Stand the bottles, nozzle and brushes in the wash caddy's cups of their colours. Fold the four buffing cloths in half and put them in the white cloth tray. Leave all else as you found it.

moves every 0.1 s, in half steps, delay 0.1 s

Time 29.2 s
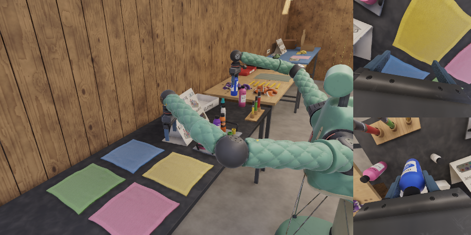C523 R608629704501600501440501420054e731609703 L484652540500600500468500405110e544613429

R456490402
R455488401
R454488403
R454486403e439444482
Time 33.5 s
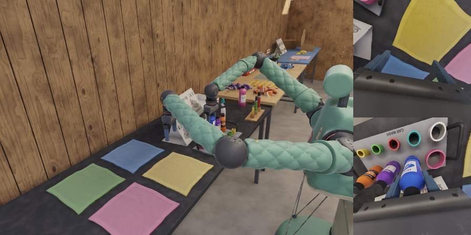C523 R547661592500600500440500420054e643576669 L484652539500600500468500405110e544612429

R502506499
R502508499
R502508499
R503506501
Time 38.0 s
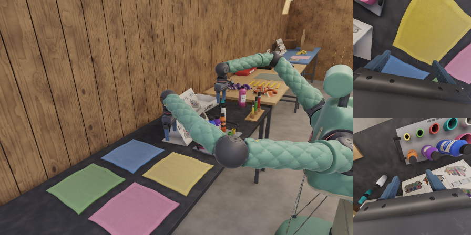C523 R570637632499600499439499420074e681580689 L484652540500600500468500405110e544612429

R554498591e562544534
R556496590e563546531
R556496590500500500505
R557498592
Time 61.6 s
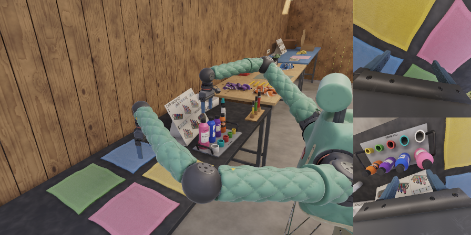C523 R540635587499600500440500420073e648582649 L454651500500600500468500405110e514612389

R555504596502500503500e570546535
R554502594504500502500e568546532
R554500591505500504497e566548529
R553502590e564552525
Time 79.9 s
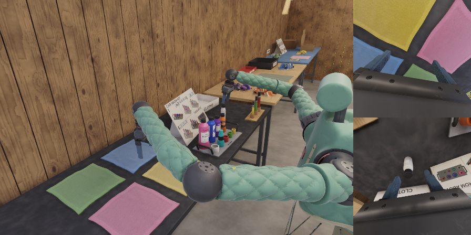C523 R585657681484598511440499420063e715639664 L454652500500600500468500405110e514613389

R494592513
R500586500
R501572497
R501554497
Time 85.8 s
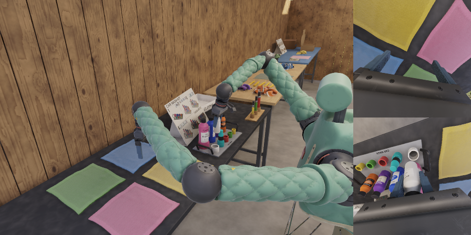C523 R549652560484598513440501420036e644573643 L454652500500600500468500405110e514612389

R497574499e459530503
R501554502e469526503
R501538502e473520498
R502518499e480514499
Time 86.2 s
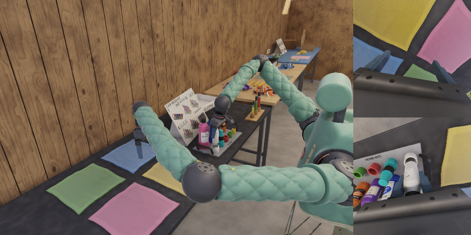C523 R547667560484598512440500420036e637577643 L454652500500600500468500405110e514612389

R501504497
hold
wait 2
R502498499
R500504500
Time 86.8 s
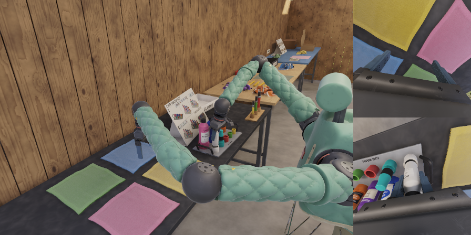C523 R547670560484598512440500420036e636578643 L454652500500600500468500405110e514612389

R500508500
R500508500
R502508499
R503508498
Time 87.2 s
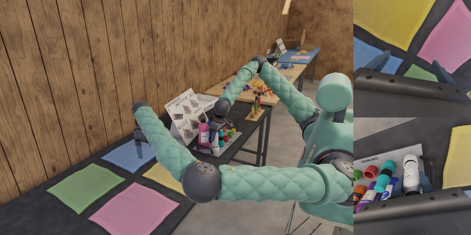C523 R547672560484598512440500420036e635579643 L454652500500600500468500405110e514612389

R503508498
R502508499
R500508500
R502510499
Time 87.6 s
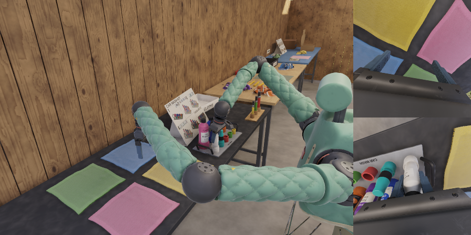C523 R547675560484598512440500420036e635579643 L454652500500600500468500405110e514612389

R502510499
R502508499
R502508499
R502508499e483514499
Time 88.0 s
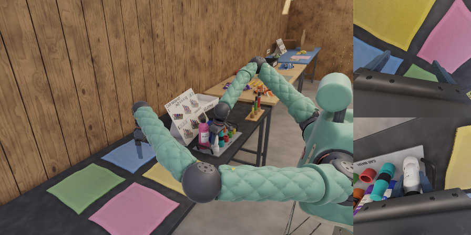C523 R547677560484598512440500420036e634580643 L454652500500600500468500405110e514612389

R502508499e483516499
R502508499e484512498
R502508499e483510496
R502508499e484510498
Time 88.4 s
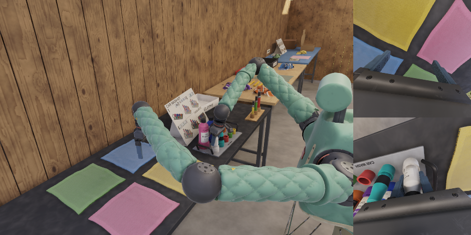C523 R547680560484598512440500420036e633582644 L454652500500600500468500405110e514612389

R503510498e482512498
R503506498e484510498
R502496499
hold
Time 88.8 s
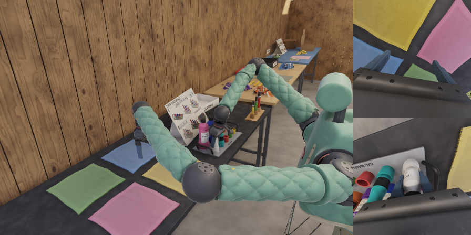C523 R547681560483598512440500420036e632582644 L454651500500600500468500405110e514612389

hold
hold
hold
hold
R502498499500500500514
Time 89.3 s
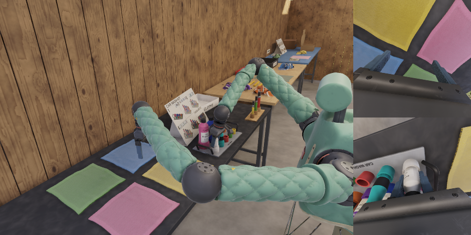C523 R547681560484598512440500420036e632582644 L454652500500600500468500405110e514612389

hold
hold
hold
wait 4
R501482497
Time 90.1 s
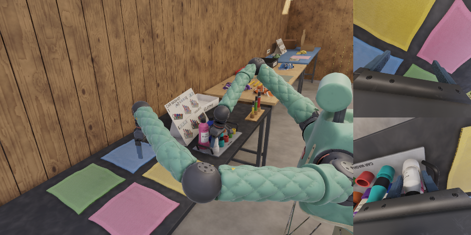C523 R547681560484598512440500420050e632582644 L454652500500600500468500405110e514612389

R501464497
R503444498
R503430498e514482496
R502412499e516480492
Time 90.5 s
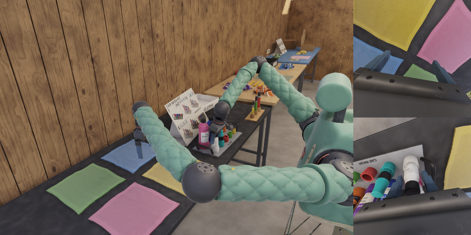C523 R547673560484598512440500420050e635579643 L454652500500600500468500405110e514612389

R501394502e523474492
R507392507e531476497
R516398518e540484503
R537428543502498499500e560508523
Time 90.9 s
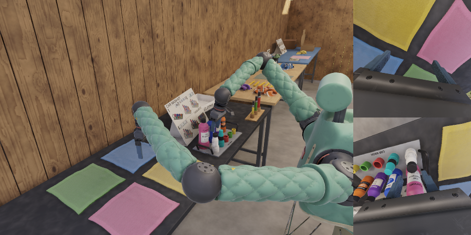C523 R548653561484598512440500420050e642573643 L454652500500600500468500405110e514612389

R556460569502494499500e579534542
R569486584500490496500e590556554
R573496586498488494500e590568554
R569498584498486494500e589574550
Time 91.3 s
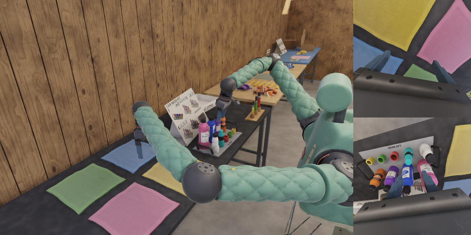C523 R559646575485598511445501417050e660579650 L454651500500600500468500405110e514612389

R569498584500484496497e592578543
R569498581500484496500e588580536
R570498583498484494500e587586532
R571498585500484493500e583588525
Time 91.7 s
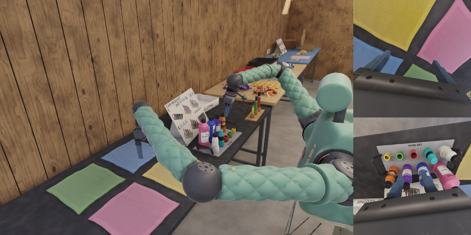C523 R573646593486599508454501411047e682595660 L454651500500600500468500405110e514612389

R570500583500484493496e580590520
R569498581501484494500
R568498583500484496500
R570498586498484494500
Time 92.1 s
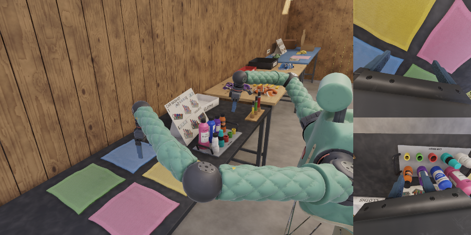C523 R588646611489599506465501406043e701616664 L454651500500600500468500405110e514612389

R565498579500486493500
R543496551501490494500
R515496516
R502496499502500499500
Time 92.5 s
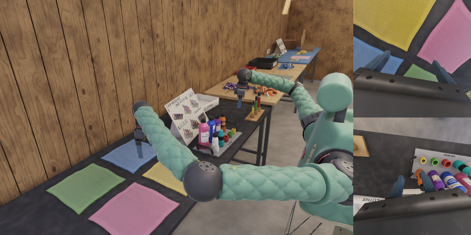C523 R598646624492600503474501403043e713633664 L454651500500600500468500405110e514613389

Re496482498
hold
hold
Re499482498
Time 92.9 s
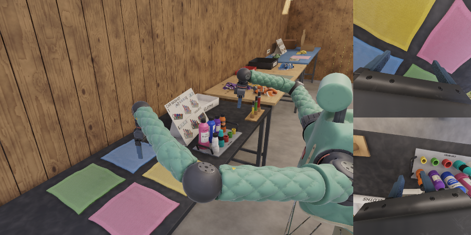C523 R598646624492600504473502404043e714632664 L454652500500600500468500405110e514613389

hold
hold
Re499480498
hold
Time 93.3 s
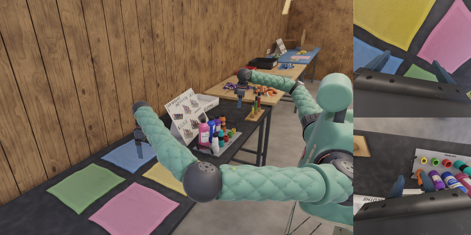C523 R598646624492600504473502404043e714631664 L454652500500600500468500405110e514613389

Re502472496
hold
Re504468495
hold
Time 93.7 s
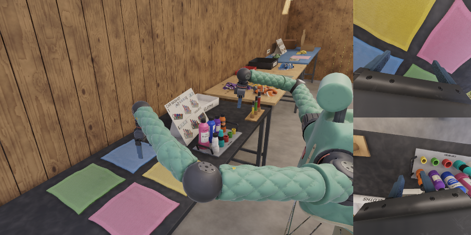C523 R598646624492600504473502404043e715629663 L454652500500600500468500405110e514613389

Re503464493
Re505460492
Re506456491
Re505454490
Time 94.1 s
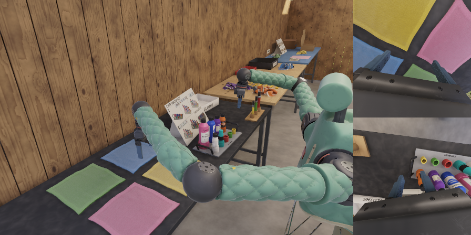C523 R598646624492600504473502404043e717625663 L454652500500600500468500405110e514613389

Re510452489
Re510446486
Re511438484
Re510436482
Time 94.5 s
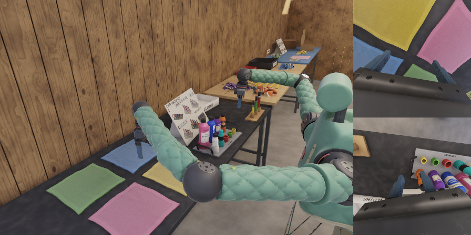C523 R598646624492600504473502404043e719619661 L454652500500600500468500405110e514613389

Re510432479
Re509430477
Re508428476
Re504426473
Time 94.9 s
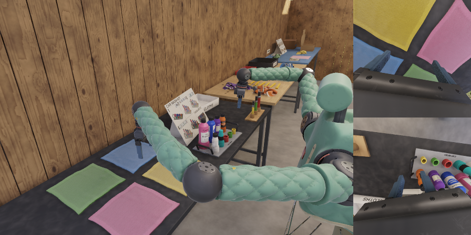C523 R598646624492600504473502404043e723607657 L454652500500600500468500405110e514613389

Re503426472
R513496509500498500497e511450476
R533496536499492498500e533468474
R551496560499488498500e548460460
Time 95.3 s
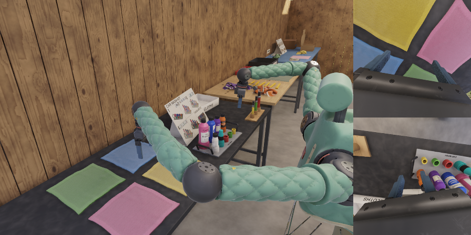C523 R600646626493600504475502403043e727594651 L454652500500600500468500405110e513613389

R565494575500486496500e557468459
R570496579501486494500e554492470
R570498583498484494500e548508479
R571498588498484494500
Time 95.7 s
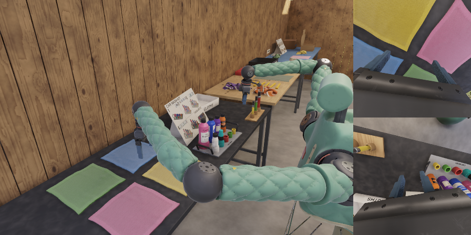C523 R612646642495600502484501401040e740590642 L454651500500600500468500405110e514613389

R569498584500484493500
R569496581501484494500
R569496581501488494500
R570498583500492496500
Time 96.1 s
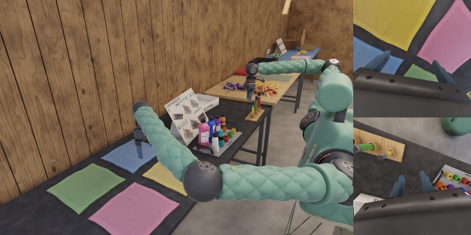C523 R627646660498600500496500400040e751590636 L454652500500600500468500405110e513613389

R565514579501494497500
R556534569
R535564544
R516590521
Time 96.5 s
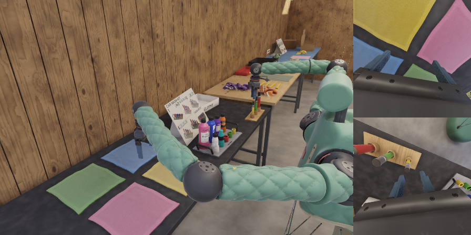C523 R639651675499600500499500400040e758590631 L454651500500600500468500405110e513613389

R504592502
R501578497
R501556497
R501540497500500500510
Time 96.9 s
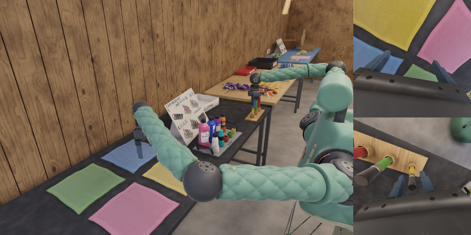C523 R640669677500600500499500400040e758593632 L454652500500600500468500405110e513613389

R501520497
hold
hold
hold
